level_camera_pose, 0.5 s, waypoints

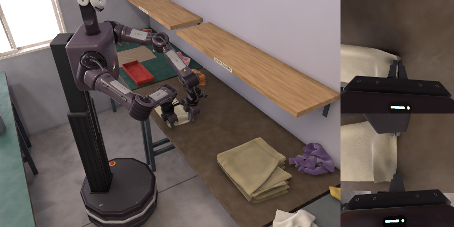R -66 1158 1452, 11 97 20, 47 13 -87, 0. L 40 1159 1505, -10 99 9, 44 13 -89, 4. Base. Camera 1176, -4 59 80, 100 7 0
R483789613511597520547513413000 L510790626490599509544513411004 B500500500

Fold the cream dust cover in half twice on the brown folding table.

R485788610511597520547513413000 L511788623490599509544513411000
